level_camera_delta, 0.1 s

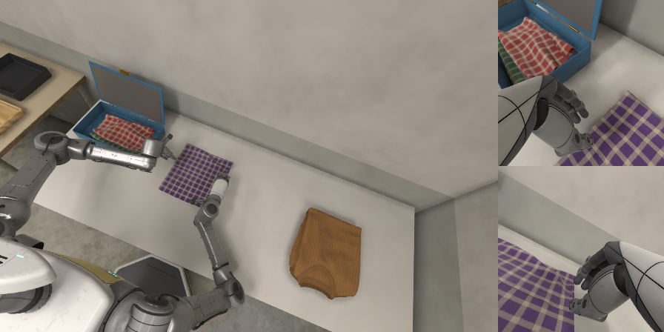R 2 1129 506, 7 84 54, 38 -53 76, 24, tips 15 31 134, 25 71 135, 7 71 135, -11 71 132. L -256 1113 630, 50 87 3, 68 -38 -62, 26, tips 15 -29 134, 25 -72 136, 7 -71 135, -11 -72 131. Base. Camera 1982, 12 87 47, 99 -14 0

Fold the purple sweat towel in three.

R499498498499500500499t500500500i500500500m500500500r500500500 L499499497501502501501t500500500i500500500r500500500 B500500500
